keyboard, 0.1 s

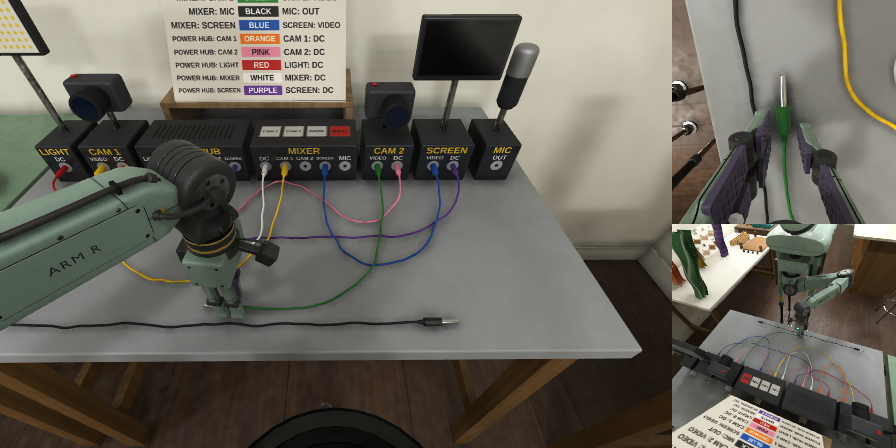R -169 470 286, -5 100 0, 7 0 100, 26. Base. Head 0 46. Camera 1322, 0 72 70, 100 0 0

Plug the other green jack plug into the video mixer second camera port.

> f1
